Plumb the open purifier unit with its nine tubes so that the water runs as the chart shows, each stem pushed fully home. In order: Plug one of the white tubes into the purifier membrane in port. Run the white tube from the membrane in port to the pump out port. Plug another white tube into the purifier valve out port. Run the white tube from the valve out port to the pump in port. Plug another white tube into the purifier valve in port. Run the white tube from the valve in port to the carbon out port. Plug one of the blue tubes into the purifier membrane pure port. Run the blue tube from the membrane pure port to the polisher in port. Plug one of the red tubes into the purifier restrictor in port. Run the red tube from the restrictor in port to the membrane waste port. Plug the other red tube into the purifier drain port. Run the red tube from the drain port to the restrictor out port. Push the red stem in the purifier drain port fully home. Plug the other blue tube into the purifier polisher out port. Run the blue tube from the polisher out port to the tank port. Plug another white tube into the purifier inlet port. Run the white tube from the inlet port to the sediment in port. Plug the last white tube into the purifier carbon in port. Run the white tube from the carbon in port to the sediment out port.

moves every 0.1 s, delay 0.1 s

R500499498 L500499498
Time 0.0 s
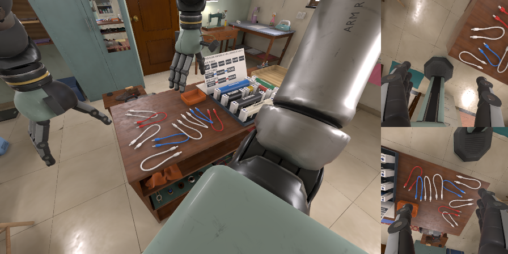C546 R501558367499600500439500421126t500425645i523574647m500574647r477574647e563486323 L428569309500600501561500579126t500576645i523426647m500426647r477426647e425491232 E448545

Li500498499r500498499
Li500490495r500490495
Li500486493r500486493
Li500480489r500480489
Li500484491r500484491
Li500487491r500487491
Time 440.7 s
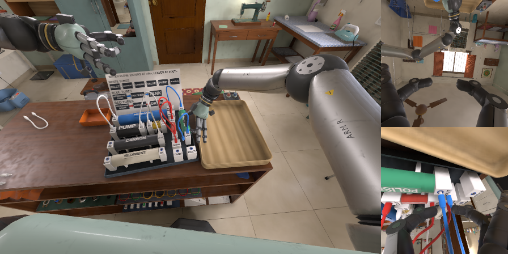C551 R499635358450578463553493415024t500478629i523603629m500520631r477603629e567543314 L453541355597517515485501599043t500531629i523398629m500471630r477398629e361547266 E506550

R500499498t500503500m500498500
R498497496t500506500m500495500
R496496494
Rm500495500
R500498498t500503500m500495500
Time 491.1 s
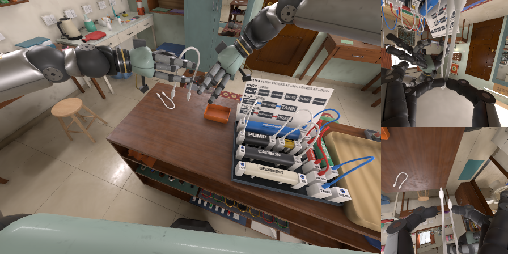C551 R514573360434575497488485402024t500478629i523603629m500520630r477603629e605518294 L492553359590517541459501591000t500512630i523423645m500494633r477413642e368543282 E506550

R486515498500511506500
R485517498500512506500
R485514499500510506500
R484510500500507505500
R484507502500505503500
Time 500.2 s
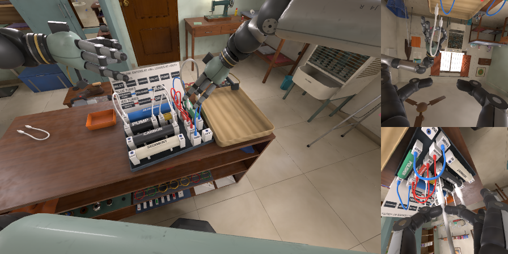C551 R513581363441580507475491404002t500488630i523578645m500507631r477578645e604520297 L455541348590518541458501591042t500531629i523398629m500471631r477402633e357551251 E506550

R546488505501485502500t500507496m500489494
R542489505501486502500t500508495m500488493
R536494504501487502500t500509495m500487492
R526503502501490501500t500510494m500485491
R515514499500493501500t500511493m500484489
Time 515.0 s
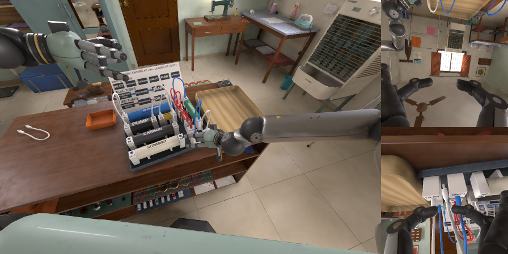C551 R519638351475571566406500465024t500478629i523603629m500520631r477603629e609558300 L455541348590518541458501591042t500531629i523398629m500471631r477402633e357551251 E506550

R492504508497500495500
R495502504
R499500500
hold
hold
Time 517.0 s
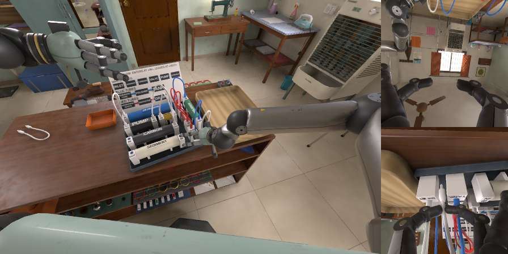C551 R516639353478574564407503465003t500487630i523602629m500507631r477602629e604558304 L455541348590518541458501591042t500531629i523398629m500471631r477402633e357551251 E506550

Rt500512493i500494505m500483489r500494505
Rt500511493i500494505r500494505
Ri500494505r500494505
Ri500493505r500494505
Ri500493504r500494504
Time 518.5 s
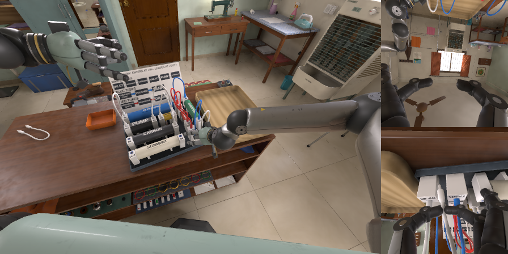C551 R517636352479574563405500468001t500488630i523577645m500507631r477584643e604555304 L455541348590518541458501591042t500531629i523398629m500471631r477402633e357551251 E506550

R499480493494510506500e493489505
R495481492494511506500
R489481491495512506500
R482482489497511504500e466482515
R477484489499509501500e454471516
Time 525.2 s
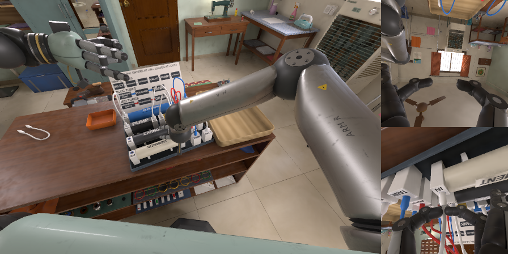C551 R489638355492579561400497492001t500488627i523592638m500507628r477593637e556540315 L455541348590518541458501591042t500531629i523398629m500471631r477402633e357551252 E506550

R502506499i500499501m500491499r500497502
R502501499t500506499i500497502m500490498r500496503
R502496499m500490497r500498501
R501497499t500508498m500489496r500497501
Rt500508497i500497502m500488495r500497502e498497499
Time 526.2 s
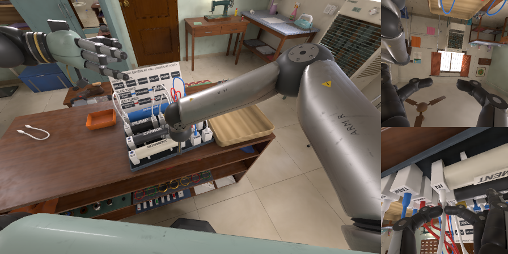C551 R489636355492579561400497491001t500488629i523586641m500507630r477585642e556538314 L455540348590518541458501591039t500529629i523398629m500473630r477402633e358551251 E506550

Rt500491500i500515489m500512501r500513491 Lm500505500
Rt500490501i500512491m500514502r500513491 Lt500497500m500505500
Rt500491501i500509493m500512502r500509493
Rt500496500m500505500 Lt500497500m500503500
Rm500501500 Lt500497500
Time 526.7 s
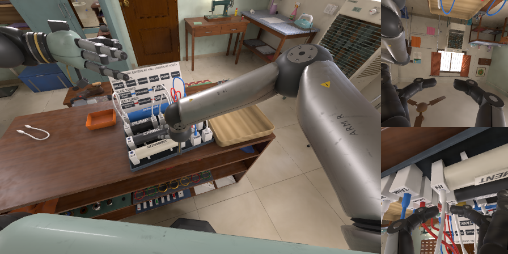C551 R489636355492579561400497491025t500478629i523603629m500521631r477601630e556538314 L455540348590518541458501591028t500525629i523398629m500479630r477402633e358551251 E506550

Lt500501500
Lt500499499i500502502m500505499r500497497
R501499497 L500501500501500501500i500499500m500501500r500496496
R503496489 L495506505505499506500m500502499
R504494479 L489511510508498512500t500498500m500498500r500498498
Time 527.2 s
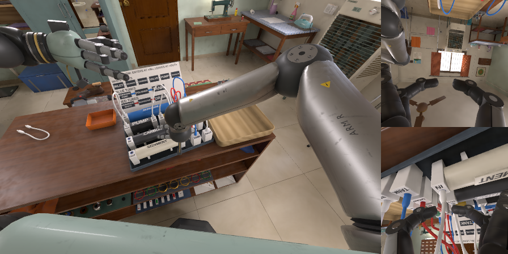C551 R489636354492579561400497492025t500478629i523603629m500520631r477602630e556537314 L455541349589519541458499591024t500523629i523397629m500482630r477402633e358551251 E506550

R505492472 L486512512510497514500
R505490468 L485513513511497515500m500498501r500495496
R505486467500499500500e493483496 L486514513510497515500
R506483469500498500500e489470492 L486513513510497515500
R507475475499497500500e499468491 L486513513510498515500
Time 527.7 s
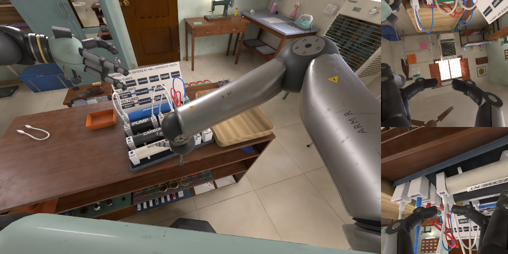C551 R491629337491579561401496490024t500478629i523603629m500520631r477602630e554529312 L445550357579534551458468585024t500522629i523398630m500480631r477399631e358550254 E506550

R508466483499495500500e514470491 L485514513510499515500r500498498
R509457492498492499500 L486514513509499516500
R509451499498490499500 L487513513508499516500
R509448501498489500500 L487513514507499516500r500498498
R508448501498489500500 L486514513507500517500r500497497
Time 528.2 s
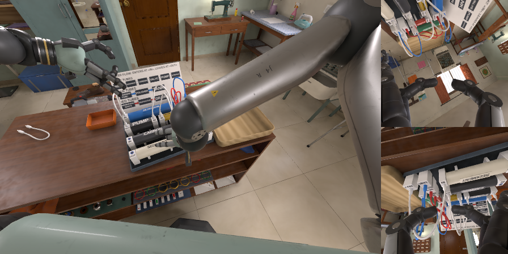C551 R495606333482581556403496474025t500478629i523603629m500520631r477602630e571513305 L436558365566547559471444578024t500522629i523398630m500480631r477400631e359548258 E506550

R510451502498489500500e542480480 L486513513508500517500
R513454503498489500500 L485513513508500516500
R522462505499487500500e553502482 L485514513507500516500
R532471508499486501500e560515481 L486514513506501517500
R542481512500485501500e565522476 L487514514505501518500
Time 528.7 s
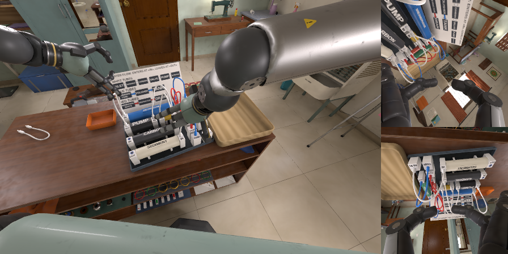C551 R503585335471582550411496455024t500478629i523603629m500520631r477602630e599510295 L428566373552556564490429570024t500522629i523398630m500480631r477399631e360547263 E506550

R548487513500484502500e564526469 L487513514504501518500
R550490513500483502500e558528466 L486513513504502517500
R549490512500483502500e548526466 L486513513505502517500
R549490513501483502500e538522467 L485514513505502517500
R550490513501483501500 L486513512504502516500
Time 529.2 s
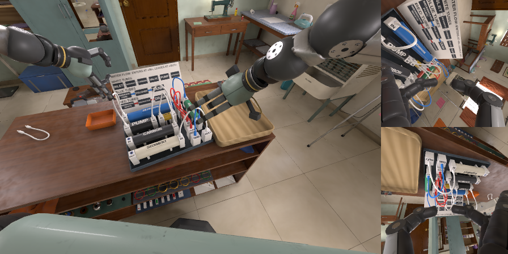C551 R528578342454580538429493430024t500478629i523603629m500520631r477602630e627523276 L419574381535565568517425564024t500522629i523398630m500480631r477399631e361545268 E506550

R550490514500483501500 L491508507502501510500
R547491513500484502500
R529495507501490501500
R510498501
hold
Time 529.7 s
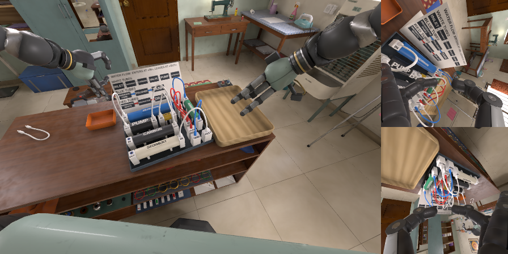C551 R549574348444578527449493414024t500478629i523603629m500520631r477602630e634528268 L416577383528567569527426562024t500522629i523398630m500480631r477399631e362545270 E506550

R498499499500500500500
hold
hold
hold
R501500498 L502499499
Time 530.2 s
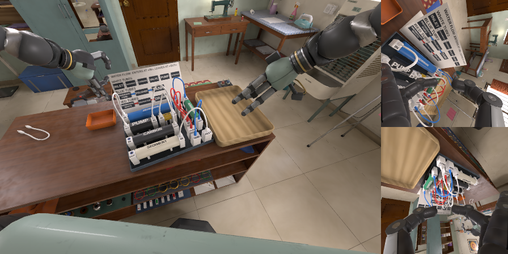C551 R549574348444578527449493414024t500478629i523603629m500520631r477602630e634528268 L416577383528567569527426562024t500522629i523398630m500480631r477399631e362545270 E506550

L502499500
hold
hold
hold
B500502500
B499507500
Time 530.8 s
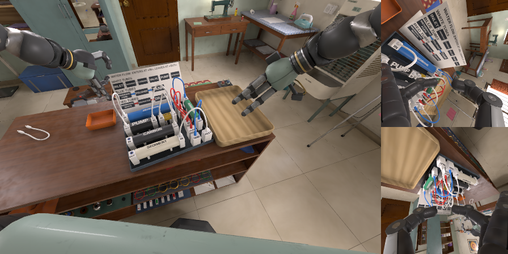C551 R549574348444578527449493414024t500478629i523603629m500520631r477602630e634528268 L416577384528567569527426562024t500522629i523398630m500480631r477399631e362545271 E506550

R500499499 B497515500
B495524500
R496498498500500499500 B493532500
B492540501
B491546501
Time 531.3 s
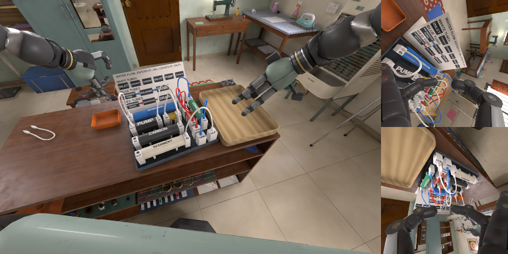C551 R549574348444578526449493414024t500478629i523603629m500520631r477602630e630528268 L416577384527567569527426562024t500522629i523398630m500480631r477399631e359545270 E506550

B490551501
B489556500
B488561500
B488564501
B487566501
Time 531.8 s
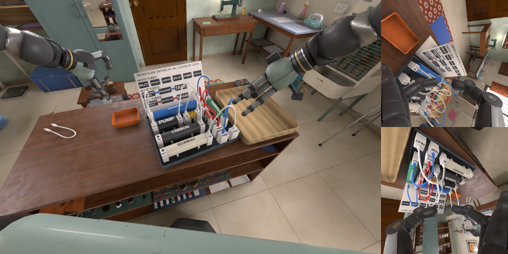C551 R549574348444579526449493414024t500478629i523603629m500520631r477602630e634528268 L416577384528567569527426562024t500522629i523398630m500480631r477399631e362545271 E506550

B486568501
B486568501
B487567501
B487565501
B488564501
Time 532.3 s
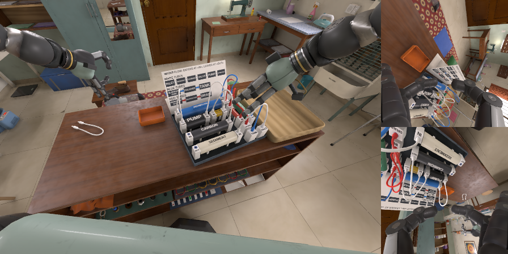C551 R549574348444579527449493414024t500478629i523603629m500520631r477602630e631528268 L416577384528567569527426562024t500522629i523398630m500480631r477399631e359545270 E506550

B488560500
B489555500
B490550501
B492544501
B493536501
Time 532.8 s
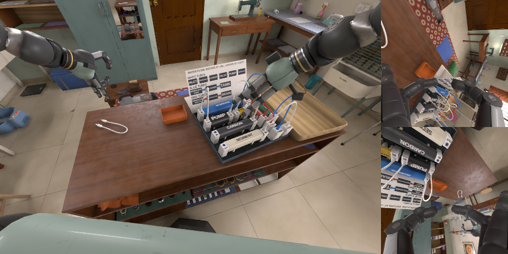C551 R550574348444579527449493414024t500478629i523603629m500520631r477602630e635528268 L417577384528567569527426562024t500522629i523398630m500480631r477399631e363545271 E506550

B494530500
B496522500
B497514500
hold
hold
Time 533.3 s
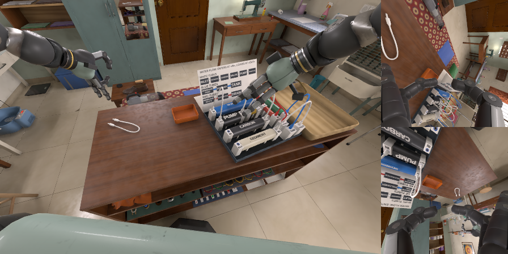C551 R550574348444579526449493414024t500478629i523603629m500520631r477602630e635528268 L417577384528567569527426562024t500522629i523398630m500480631r477399631e364544271 E506550

hold
hold
hold
hold
hold
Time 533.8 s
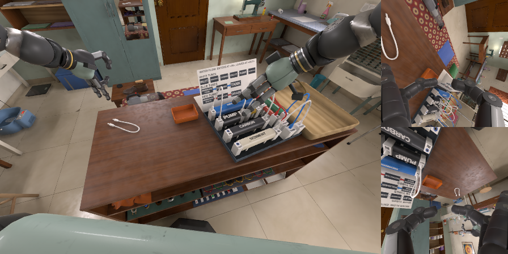C551 R549574348444579526449493414024t500478629i523603629m500520631r477602630e634528268 L416577384528567569527426562024t500522629i523398630m500480631r477399631e362545270 E506550

hold
hold
L497520502494500503500
L492542505488500505500
L491552508486501506500
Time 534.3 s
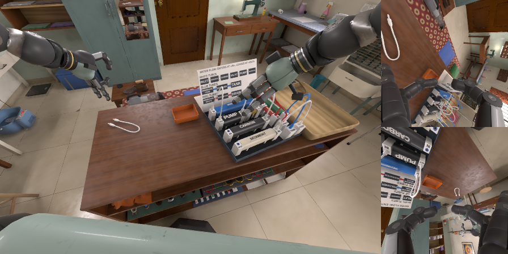C551 R549574348444579527449493414024t500478629i523603629m500520631r477602630e634528269 L414586385525574562529433568024t500522629i523398630m500480631r477399631e364545275 E506550

L491552508486501507500
L491550507486500507500
L491549505485500507500e520499532
L491549506486500507500
L491548507486501507500
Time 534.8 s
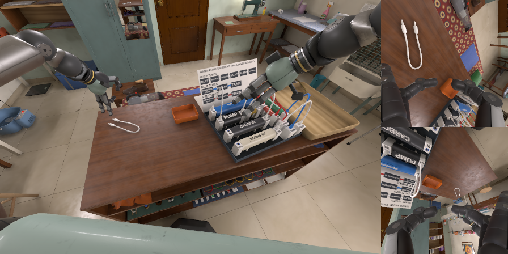C551 R549574348444579526449493414024t500478629i523603629m500520631r477602630e634528268 L409612388517589541536455582024t500522629i523398630m500480631r477399631e374545291 E506550

L491551507486501506500
L492547507487500506500
L495528503492500504500
hold
L500498497
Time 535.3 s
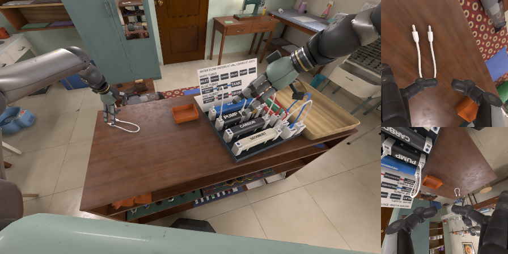C551 R549574348444579526449493414024t500478629i523603629m500520631r477602630e634527267 L405634391509597521540477588024t500522629i523398630m500480631r477399631e386549304 E506550

hold
hold
hold
L500500500
L499500500
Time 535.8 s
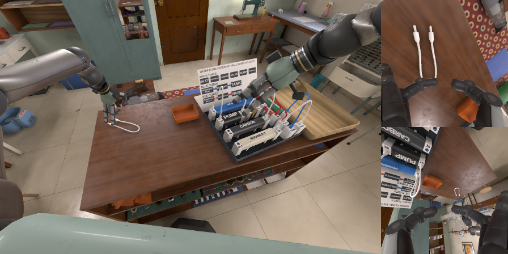C551 R549574348444579526449493414024t500478629i523603629m500520631r477602630e634528268 L405634391509597522540477588024t500522629i523398630m500480631r477399631e386549305 E506550

hold
hold
hold
hold
L507513495494499503500
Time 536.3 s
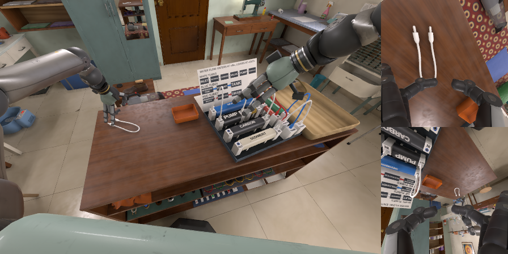C551 R549574348444579526449493414024t500478629i523603629m500520631r477602630e634528268 L405634391509597521540478589024t500522629i523398630m500480631r477399631e386549305 E506550

L514526491487499506500
L517532490485499507500
L516531490486499507500
L513529491488499505500
L510527492491499504500e549518521
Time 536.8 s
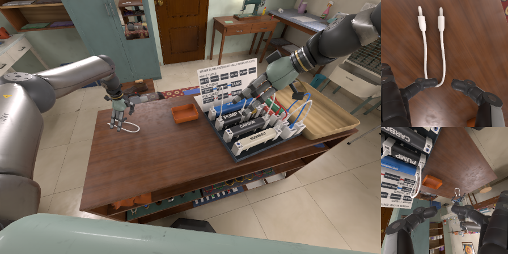C551 R549574348444579526449493414024t500478629i523603629m500520631r477602630e634527268 L412650386499600497540503592024t500522629i523398630m500480631r477399631e408556318 E506550

L506525493494500503500e540516513
L504521496497500502500
L502517497
L501514498
L499511498
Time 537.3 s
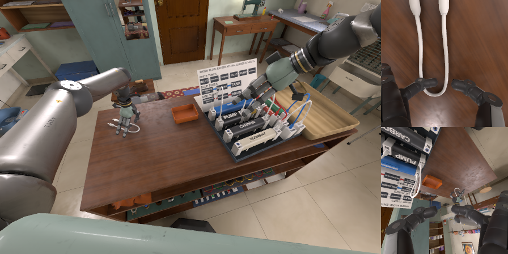C551 R549574348444579526449493414024t500478629i523603629m500520631r477602630e634528268 L414662385496599491539510592024t500522629i523398630m500480631r477399631e420564322 E506550

L500509497
hold
L499503496
Lt500501502
Lt500502503
Lt500501503i500499499m500502500r500498498
L499502497t500497502m500505500
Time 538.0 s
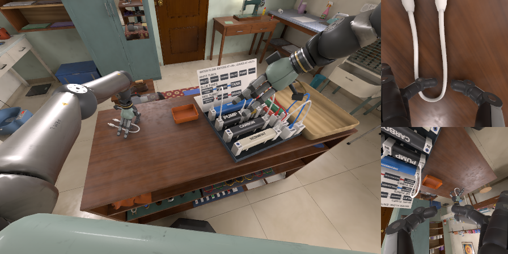C551 R549574348444579526449493414024t500478629i523603629m500520631r477602630e634528268 L414664386496600492539509592022t500520627i523398630m500480631r477400631e421565323 E506550

L500501498
L500501498t500497502m500505500
Lm500505500
Lt500498501m500505500
Lt500498501m500505500
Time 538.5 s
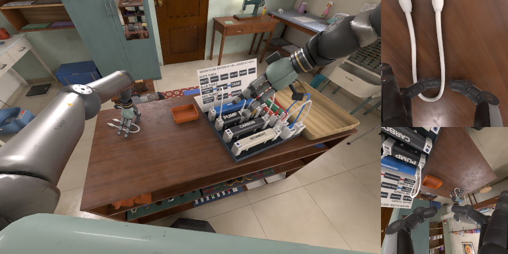C551 R549574348444579526449493414024t500478629i523603629m500520631r477602630e634528268 L415664387496600491539510592012t500516628i523399631m500487631r477400632e424566323 E506550

L498501495t500497501m500505500
Lt500497501m500505500
L499500495t500497501m500505500
Lt500497501m500505500
L499498495t500496500m500506499
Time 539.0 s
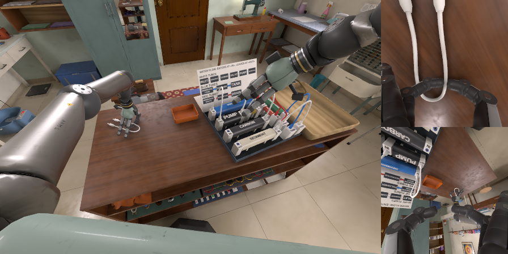C551 R549574348444579526449493414024t500478629i523603629m500520631r477602630e634528268 L414664387496600491539510592003t500513629i523399631m500492632r477400632e423566323 E506550

L499497496t500495500m500507499
Lt500497498i500499499m500506496r500498498
L500498497t500494496i500502502m500511492r500501501
Lt500491494i500506505m500515489r500504503
Li500508506r500506505
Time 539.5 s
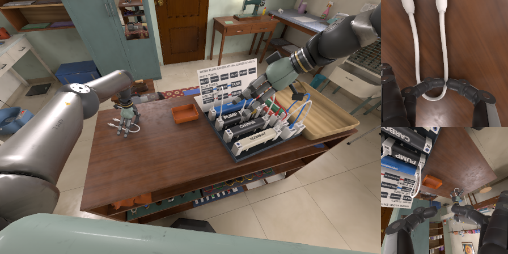C551 R549574348444579526449493414024t500478629i523603629m500520631r477602630e634528268 L414663386496599491539510592000t500512629i523400632m500494632r477401633e423565323 E506550

Li500508506r500507505
Li500507505m500514491r500507505
L500499496i500507504
L500498495i500506504r500506504
L500498495i500505503r500505503
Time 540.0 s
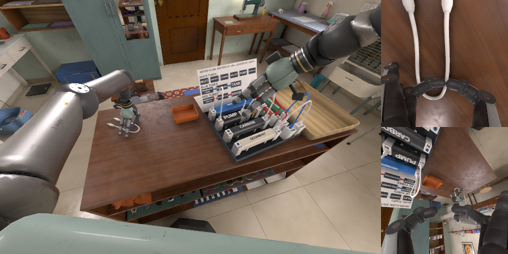C551 R549574348444579526449493414024t500478629i523603629m500520631r477602630e634528268 L414663386496599491539510592000t500512629i523412640m500494631r477410639e421564322 E506550

Li500506503
Li500504502
Li500503502r500503501
Li500503502r500503501
Li500503501r500503502
